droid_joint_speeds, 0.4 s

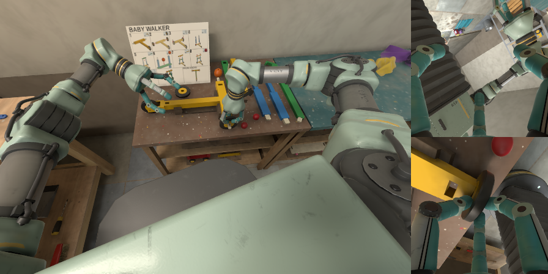R joints 72 54 -89 108 -134 96 42, 449 -289 83, -1 0 -100, -96 27 1, 17, tips 0 -20 146, 13 7 145, -13 8 145. L joints 74 6 -67 42 -98 126 -50, 507 -53 253, -61 -65 -45, 72 -70 3, 105, tips 0 60 147, 52 -30 147, -52 -30 147. Torso joints 390. Base. Camera 90 -27 648, 48 -19 -86, -37 -93 0

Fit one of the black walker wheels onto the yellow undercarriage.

[0.00, 0.00, 0.00, 0.00, 0.00, 0.00, 0.00, 0.90, 0.000, -0.027, 0.011, -0.002, 0.017, 0.004, 0.002, 0.016, 0.004, 0.00, 0.00, 0.00, 0.00, 0.00, 0.00, 0.00, 0.26, 0.000, 0.000, 0.000, 0.000, 0.000, 0.000, 0.000, 0.000, 0.000, 0.000, 0.000, 0.000, 0.000]
